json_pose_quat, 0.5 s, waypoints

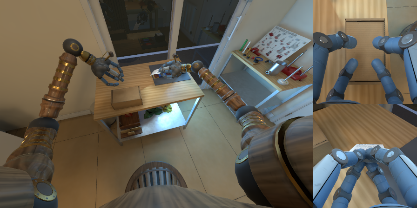R 843 -146 194, 47 80 -39, 47 -59 -66, 1, tips 0 -9 180, 11 1 179, 0 12 179, -11 1 179. L 720 171 249, 4 -57 -82, -66 -63 40, 46, tips 0 33 179, 33 0 179, 0 -33 179, -33 0 179. Base. Camera 110 -10 757, 58 -8 -81, -13 -99 0
{"right": {"position": [0.843, -0.146, 0.194], "rotation": [0.440, -0.826, -0.103, -0.337], "gripper": 0.001, "thumb": [0.000, -0.009, 0.180], "index": [0.011, 0.001, 0.179], "middle": [0.000, 0.012, 0.179], "ring": [-0.011, 0.001, 0.179]}, "left": {"position": [0.720, 0.171, 0.249], "rotation": [0.271, 0.895, -0.331, 0.124], "gripper": 0.046, "thumb": [0.000, 0.033, 0.179], "index": [0.033, 0.000, 0.179], "middle": [0.000, -0.033, 0.179], "ring": [-0.033, 0.000, 0.179]}, "base": [0.000, 0.000, 0.000]}

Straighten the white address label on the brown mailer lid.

{"right": {"position": [0.792, -0.035, 0.188], "rotation": [0.482, -0.806, -0.233, -0.251], "gripper": 0.000, "thumb": [0.000, 0.000, 0.174], "index": [0.001, 0.000, 0.173], "middle": [0.000, 0.003, 0.174], "ring": [-0.003, -0.001, 0.174]}, "left": {"position": [0.718, 0.204, 0.213], "thumb": [0.000, 0.032, 0.178]}}
